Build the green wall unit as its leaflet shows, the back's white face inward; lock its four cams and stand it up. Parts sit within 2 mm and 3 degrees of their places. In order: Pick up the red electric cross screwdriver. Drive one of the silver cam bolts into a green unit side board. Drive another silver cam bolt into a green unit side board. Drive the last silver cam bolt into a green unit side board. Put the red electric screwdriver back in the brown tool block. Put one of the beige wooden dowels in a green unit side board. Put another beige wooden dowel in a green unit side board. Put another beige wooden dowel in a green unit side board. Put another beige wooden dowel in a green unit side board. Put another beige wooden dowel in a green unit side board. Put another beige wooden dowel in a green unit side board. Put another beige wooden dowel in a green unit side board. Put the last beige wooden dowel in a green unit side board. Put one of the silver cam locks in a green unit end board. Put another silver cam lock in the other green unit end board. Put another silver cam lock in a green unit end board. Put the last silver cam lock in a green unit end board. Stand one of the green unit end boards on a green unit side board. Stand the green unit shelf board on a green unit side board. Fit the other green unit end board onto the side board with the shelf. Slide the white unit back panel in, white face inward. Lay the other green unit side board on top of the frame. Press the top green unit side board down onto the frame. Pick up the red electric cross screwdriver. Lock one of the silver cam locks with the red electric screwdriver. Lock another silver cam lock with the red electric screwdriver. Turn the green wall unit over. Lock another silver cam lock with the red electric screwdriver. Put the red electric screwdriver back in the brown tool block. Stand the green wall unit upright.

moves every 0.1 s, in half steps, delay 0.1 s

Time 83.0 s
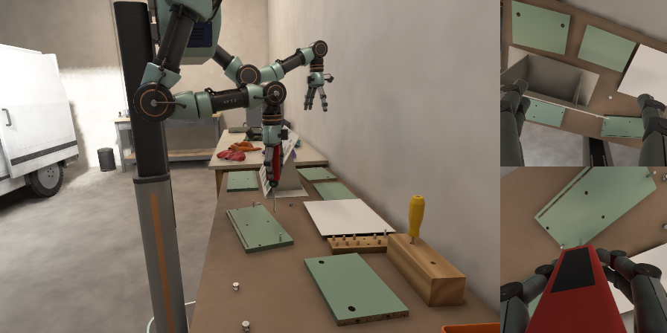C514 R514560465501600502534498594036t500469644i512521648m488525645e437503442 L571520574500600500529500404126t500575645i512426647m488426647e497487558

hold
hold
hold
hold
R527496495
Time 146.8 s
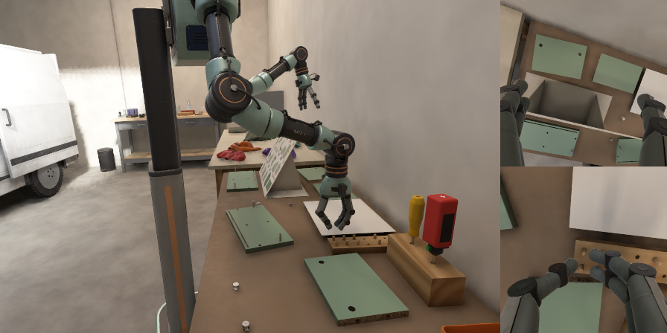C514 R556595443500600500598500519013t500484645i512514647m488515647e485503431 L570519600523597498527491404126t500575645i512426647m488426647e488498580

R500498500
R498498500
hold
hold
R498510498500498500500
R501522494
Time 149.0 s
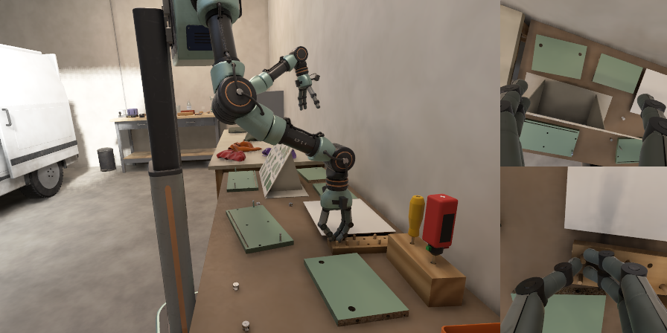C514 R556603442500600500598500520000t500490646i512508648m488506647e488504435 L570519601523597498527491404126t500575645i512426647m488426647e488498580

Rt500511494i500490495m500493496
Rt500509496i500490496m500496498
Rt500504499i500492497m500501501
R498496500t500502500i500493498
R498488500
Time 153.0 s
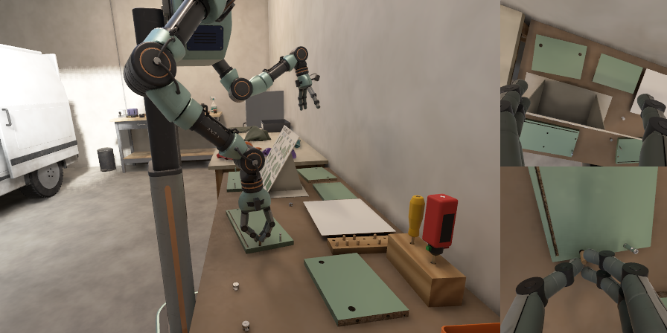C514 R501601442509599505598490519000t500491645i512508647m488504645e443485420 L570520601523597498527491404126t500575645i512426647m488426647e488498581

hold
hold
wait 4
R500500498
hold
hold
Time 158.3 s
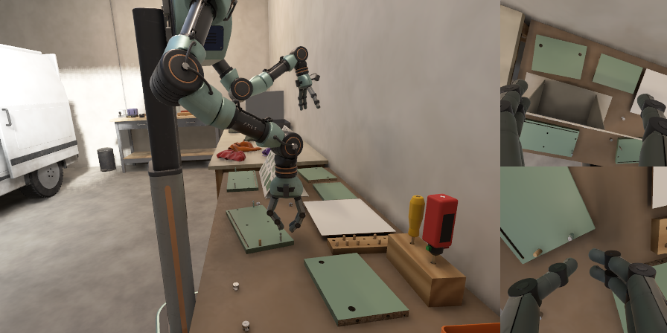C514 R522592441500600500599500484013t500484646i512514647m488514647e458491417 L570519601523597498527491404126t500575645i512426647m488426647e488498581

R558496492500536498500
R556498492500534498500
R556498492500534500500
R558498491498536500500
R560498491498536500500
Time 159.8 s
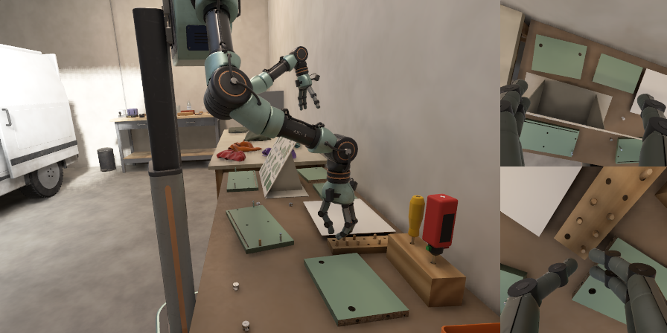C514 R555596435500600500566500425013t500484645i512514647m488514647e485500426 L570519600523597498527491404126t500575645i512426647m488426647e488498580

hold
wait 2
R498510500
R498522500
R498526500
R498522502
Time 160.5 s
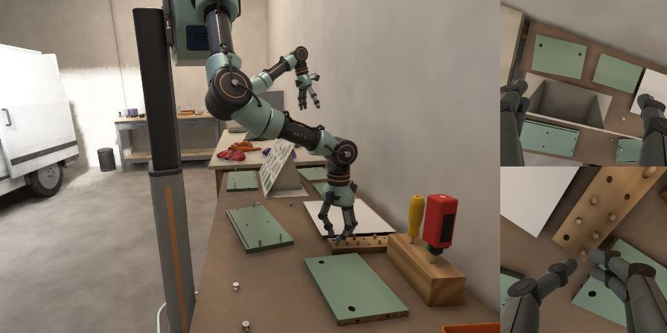C514 R555598435500600500566500425013t500484645i512514647m488514647e486501428 L570519600523597498527491404126t500575645i512426647m488426647e488498580

R498520502
R496516501
R498508500
hold
hold
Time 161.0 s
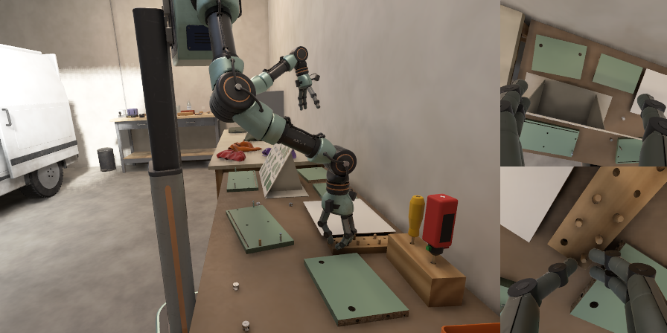C514 R555603435500600500566500425013t500484645i512514647m488514647e487502431 L570519601523597498527491404126t500575645i512426647m488426647e488498580

Rt500504500i500495500m500496500
Rt500505500i500494500m500495500
Rt500505500
Rt500505500i500494500m500495500
Rt500505500i500495500m500495500
R498498502t500500499i500499499m500495500
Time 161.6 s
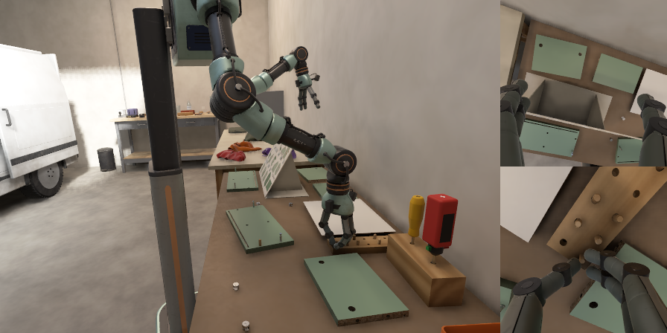C514 R555603435500600500566500425004t500489646i512509647m488510647e487502431 L570520601523597498527491404126t500575645i512426647m488426647e488498580

Rt500502499i500496498m500499499
Rt500507497i500493497m500497498
Rt500512495i500490496m500495497
Rt500512495i500489496m500494497
Ri500488495
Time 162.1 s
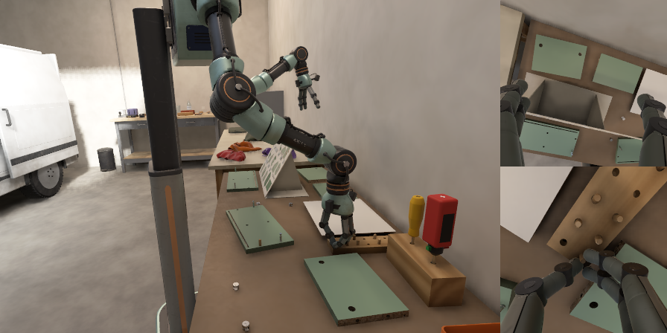C514 R555603435500600500566500425000t500491645i512508647m488505645e487502431 L570520601523597498527491404126t500575645i512426647m488426647e488498580

hold
R498496500m500497499
R498490500
R498482502
hold
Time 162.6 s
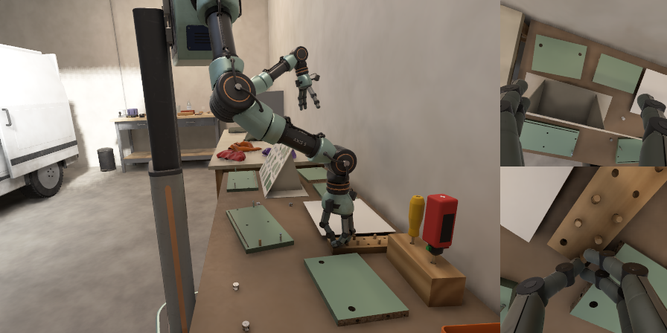C514 R555603435500600500566500425000t500492645i512508647m488502644e487502430 L570520601523597498527491404126t500575645i512426647m488426647e488498580

hold
R496498499
hold
hold
hold
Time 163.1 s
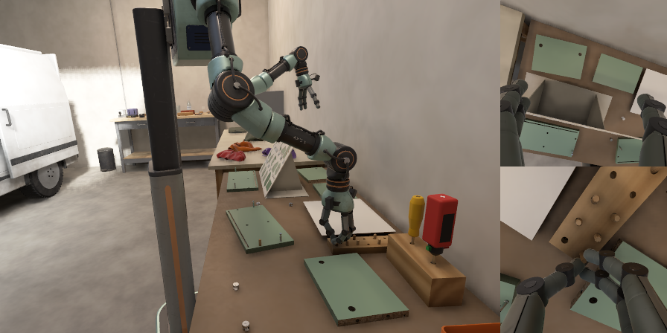C514 R555601435500600500566500425000t500492645i512508647m488502644e486502429 L570520601523597498527491404126t500575645i512426647m488426647e488498580

R498478502
R495462503
R481458517500498498500
R462464537498496498500
R441478556498492498500
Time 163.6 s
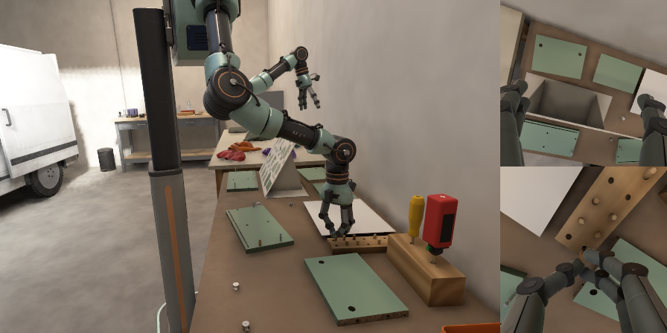C514 R553595436501600500567500425000t500492645i512508647m488502644e483500426 L570520600523597498527491404126t500575645i512426647m488426647e488498580

R429488570499492496500
R422494577499492496500
R422494577497492495500
R422494577497490493500t500508496i500487494
R420494577499492494500
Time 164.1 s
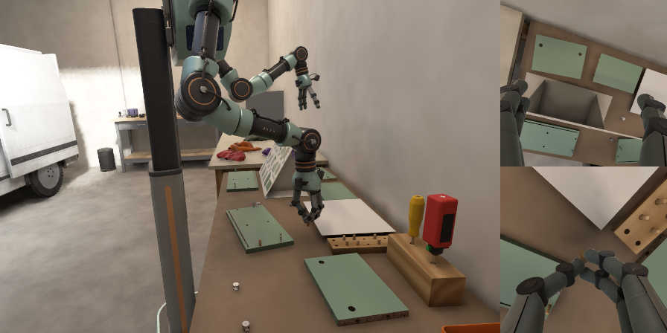C514 R536592454504600498572496430000t500492645i512508647m488502644e464502432 L569519601523597498527491404126t500575645i512426647m488426647e488498580

R422496575499492496500
R422496573499492496500
R422494575499492496500
R427496570499494496500
R450510549
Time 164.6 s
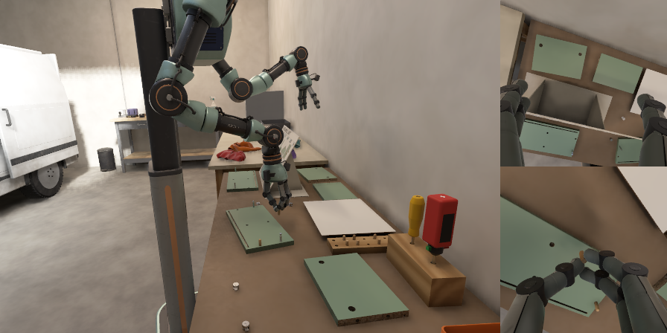C514 R516591475509600497576491436000t500492645i512508647m488502644e441500454 L570519601523597498527491404126t500575645i512426647m488426647e488498580

R472522526500498498500
R489516508
hold
hold
R498500500
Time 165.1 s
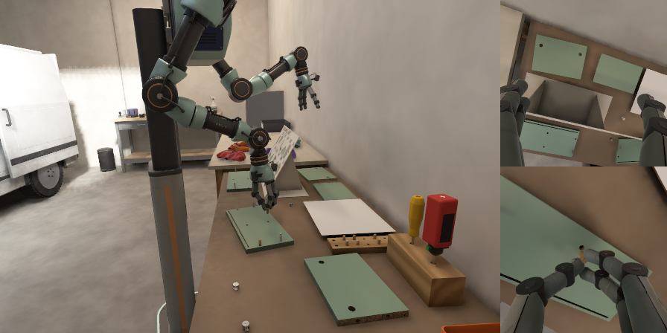C514 R509594482511599497577490438000t500492645i512508647m488502644e435498464 L570520601523597498527491404126t500575645i512426647m488426647e488498581

hold
hold
R500512498
R503524496500500502500
R503526496
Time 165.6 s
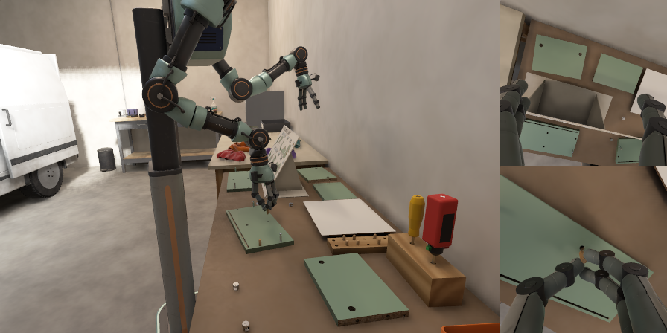C514 R509595482511599497577490438000t500492645i512508647m488502644e436498464 L569520601523597498527491404126t500575645i512426647m488426647e488498580

R500524498
R498520500
R498514500
R498506500
hold
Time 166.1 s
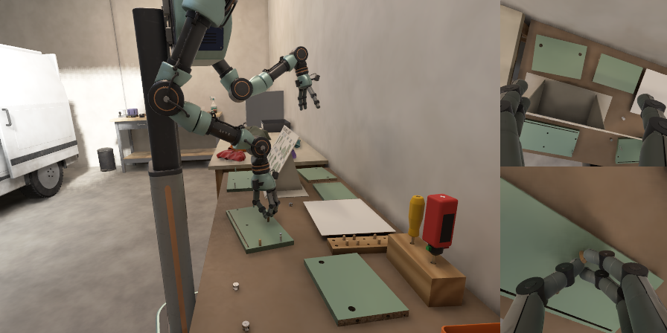C514 R509601481510599497578490438000t500492645i512508647m488502644e439501463 L570520601523597498527491404126t500575645i512426647m488426647e488498580

hold
hold
hold
R500504500t500510495i500484492m500496498
R500510500t500508496i500488494m500497498
Rt500503499i500496499m500499500
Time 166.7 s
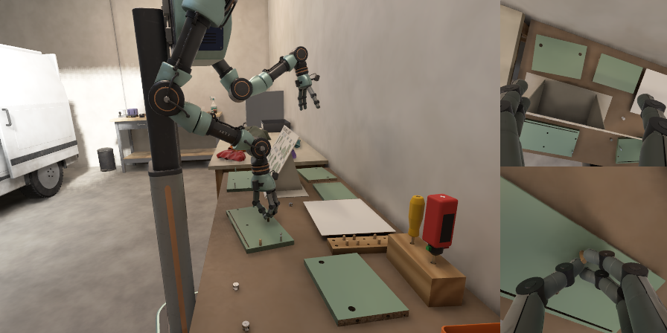C514 R509602481510599497578490438000t500492645i512508647m488502644e440501463 L569520601523597498527491404126t500575645i512426647m488426647e488498580

R498504500t500499500i500501500m500501500
Rt500498500i500503500m500503500
Rt500496500i500503500m500504500
Rt500496500i500504500m500505500
Rt500494501i500505500m500508502
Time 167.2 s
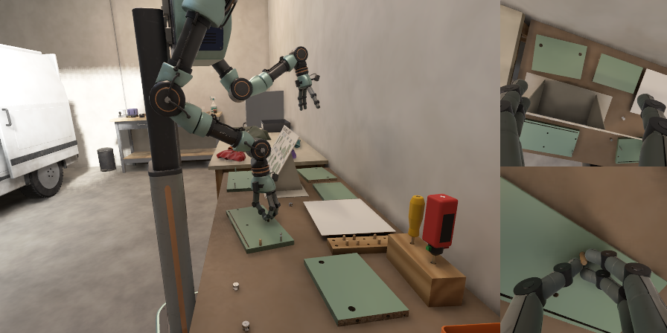C514 R509603481510599497578490438000t500490645i512511647m488503644e440501463 L570520601523597498527491404126t500575645i512426647m488426647e488498581

Rm500508502
Rm500507502
Rt500499500i500500499m500505501
R500498500m500503501
R500484500
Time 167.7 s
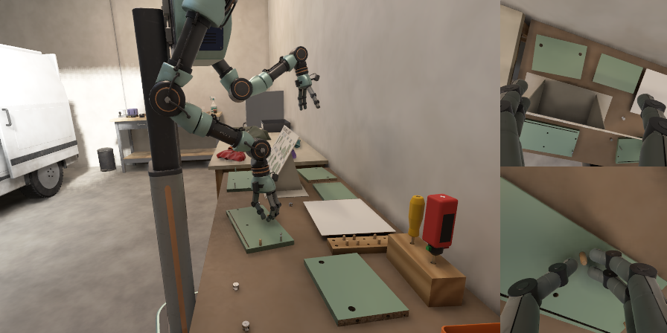C514 R509603481510599497578490438013t500484646i512515647m488513646e440501463 L569519601523597498527491404126t500575645i512426647m488426647e488498580

R500468500
R498464500
R498470500
R507484497501500506500
R515496494504498513500
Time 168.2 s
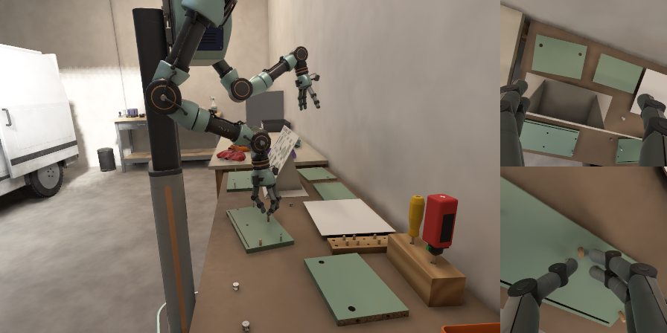C514 R509597481510599497578490438013t500484645i512514646m488514646e437499463 L569520601523597498527491404126t500575645i512426647m488426647e488498580

R521500493504498513500
R517502492504500513500
R507510495
R500516498
R498520502
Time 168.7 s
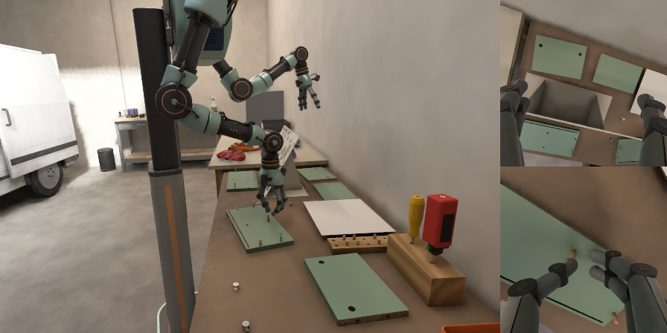C514 R513597480500600500578500438013t500484645i512514646m488514646e445503459 L570520601523597498527491404126t500575645i512426647m488426647e488498580

R498520502
R500520500
R500522498
R502518498t500498502i500500501
hold
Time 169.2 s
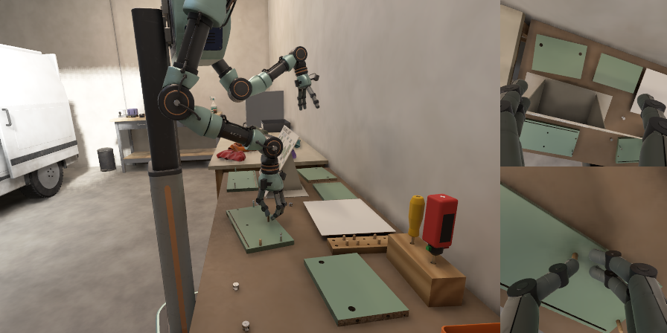C514 R512601480499600500578501438011t500486644i512514646m488514646e447504459 L569519601523597497527491404126t500575645i512426647m488426647e488498580

Rt500497503
Rt500496504
R503510496
R503490496t500495504
R505470497498502498500t500495503
R511464492498512498500
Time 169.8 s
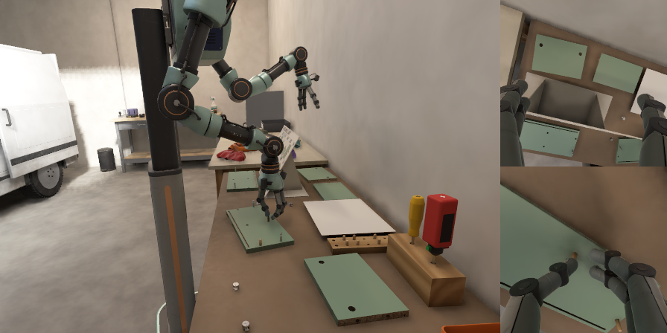C514 R513599480499600500578501438014t500483647i512514647m488514646e447504459 L569520601523597498527491404126t500575645i512426647m488426647e488498581

R518470485500522500500t500501499
R525484480500530500500t500502498
R534492477500534498500
R534498475500536500500
R536498473500536500500
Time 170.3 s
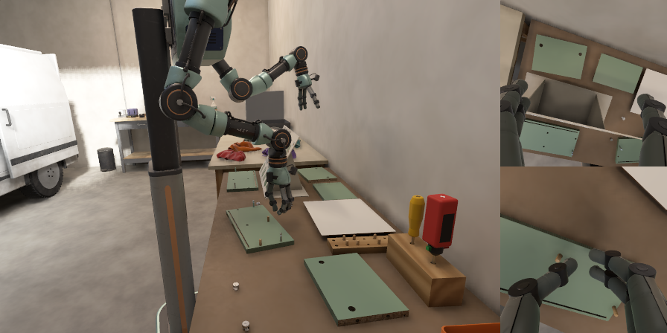C514 R520594475500600500562500421013t500484646i512514647m488514646e449504453 L569519601523597498527491404126t500575645i512426647m488426647e488498580

R536498475500536500500
R534498475498536500500
R534496475498536500500
R534496475500536500500
R534496477500536500500
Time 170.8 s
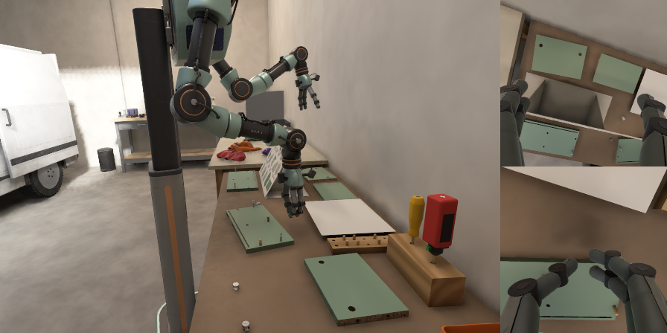C514 R530594468500600499532500405013t500484645i512514647m488514646e459506446 L570519601523597498527491404126t500575645i512426647m488426647e488498580

R536496475500536498500
R536498475500536498500
R534498475500536500500
R532496476500536500500
R534496475500536500500
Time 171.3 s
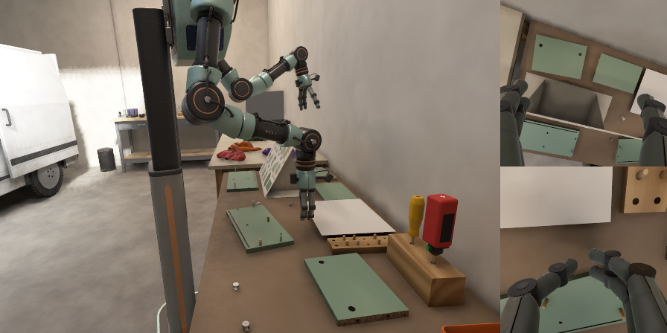C514 R539594461499600500499500400013t500484645i512514647m488514646e468506440 L570520601523597498527491404126t500575645i512426647m488426647e488498580

R534496475500536500500
R536496475498538500500
R534496475498538500500
R534496477500536498500
R534494475500536498500
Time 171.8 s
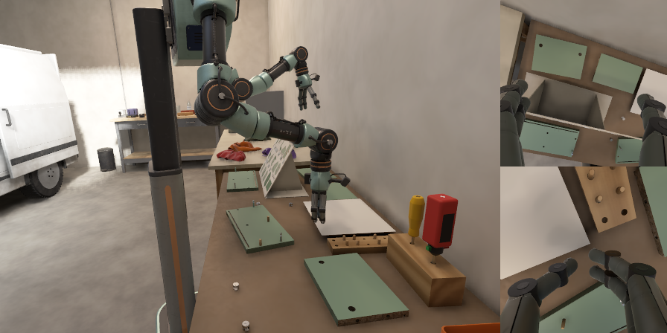C514 R549593455499600499465499406013t500484645i512514647m488514646e477505437 L570520601523597498527491404126t500575645i512426647m488426647e488498580

R534494475500536500500
R534496475500534500500
R532496476500536500500
R532494476500536500500
R530496478500534498500
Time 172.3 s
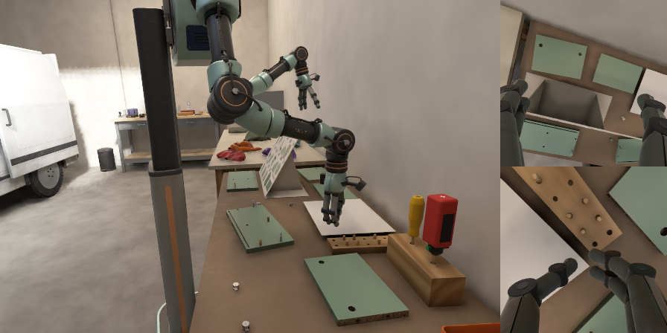C514 R558593448499600500436500423013t500484645i512514647m488514646e485504434 L570520601523597498527491404126t500575645i512426647m488426647e488498580

R520510485500524498500
R509520491500512500500
R502516498
hold
R498498502
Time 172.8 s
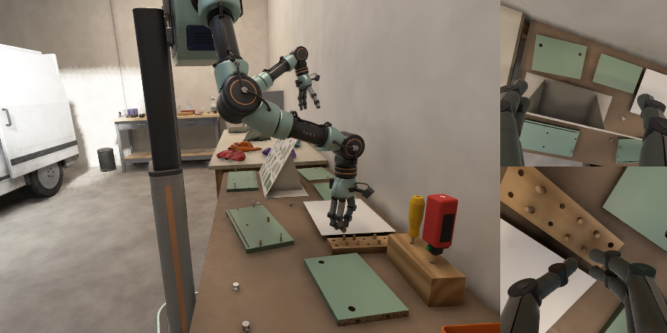C514 R563596445499600500425500434013t500484645i512514647m488514646e491504435 L570520601523597498527491404126t500575645i512426647m488426647e488498580

hold
hold
hold
R498510500498502498500
R496522499
R496526501
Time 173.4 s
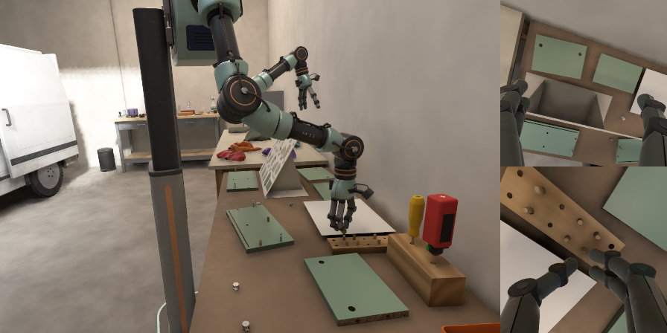C514 R562597445500600500425500434013t500484645i512514647m488514646e491504435 L570520600523597498527491404126t500575645i512426647m488426647e488498580

R498522502
R498520500
R498516500
R498508502
hold
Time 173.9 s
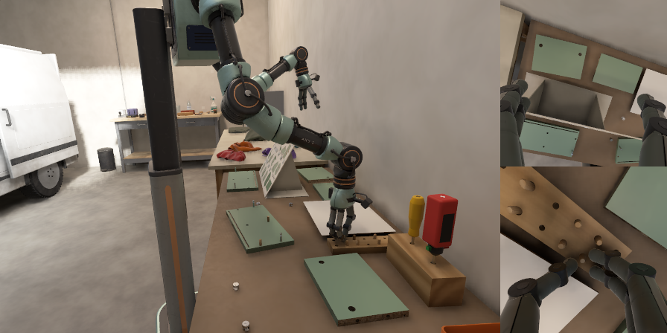C514 R562603444500600500425500434013t500484645i512514647m488514646e493505439 L570520601523597498527491404126t500575645i512426647m488426647e488498580

hold
Rt500504500i500495500m500496500
Rt500505500i500494500
Rt500505500m500495500
Rt500505500i500494499m500495500
Rt500505500i500494499m500495500
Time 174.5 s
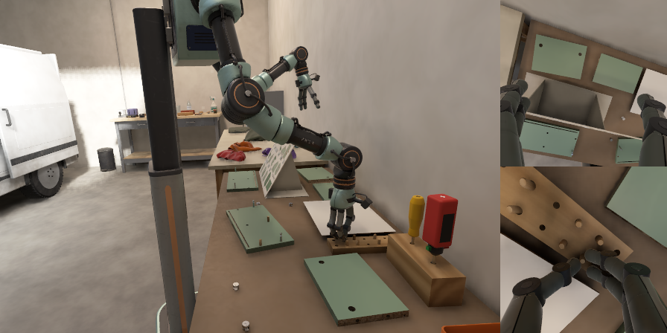C514 R562603445500600500425500434004t500489646i512509647m488510647e493505439 L570520601523597498527491404126t500575645i512426647m488426647e488498580

Rt500500499i500499500m500495500
Rt500503499i500497499m500499500
Rt500507497i500494497m500497498
Rt500512495i500491496m500495497
Ri500490495m500494496
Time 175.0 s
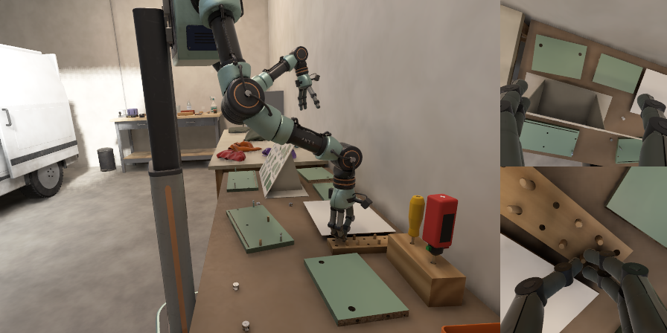C514 R562603445500600500425500434000t500491645i512508647m488505646e493505439 L570520601523597498527491404126t500575645i512426647m488426647e488498580

Rt500510495i500488495m500495498
hold
Rt500509496
R498490500
R498482500
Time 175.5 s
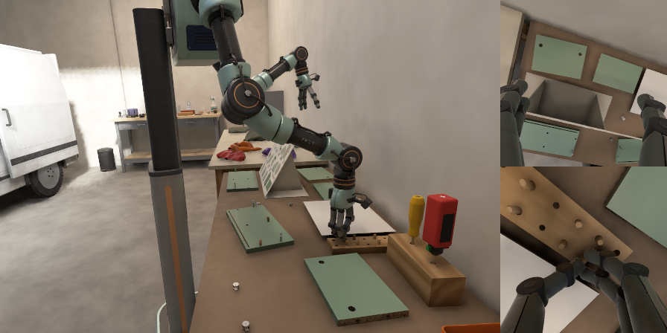C514 R562603445500600500425500434000t500493645i512509647m488502644e493505439 L570520601523597498527491404126t500575645i512426647m488426647e488498580

R496486501
R496494501
hold
hold
hold
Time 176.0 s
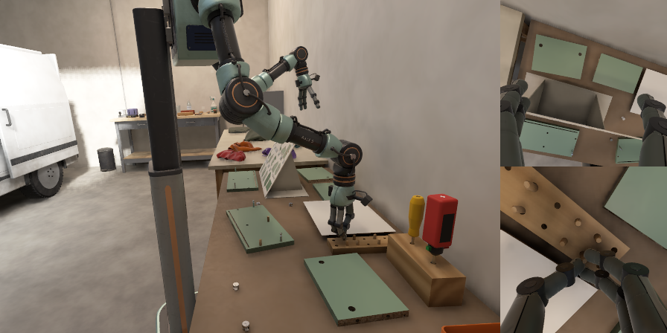C514 R562601444500600500425500434000t500493645i512509647m488502644e492505438 L570519601523597498527491404126t500575645i512426647m488426647e488498580

R498478502
R496460501500498500500i500487494
R485458506500490500500
R472468510498482500500
R461478518498472500500
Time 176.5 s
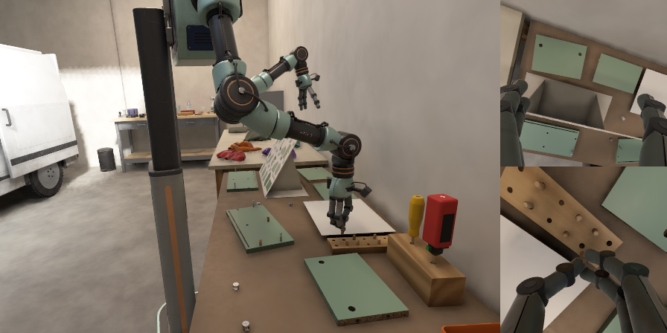C514 R560595445500600499428500431000t500493645i512509647m488502644e489504434 L570519600523597498527491404126t500575645i512426647m488426647e488498580

R454488521498464498500
R452496523498462498500
R452496523496464499500
R450496523498462500500
R450498523498462500500
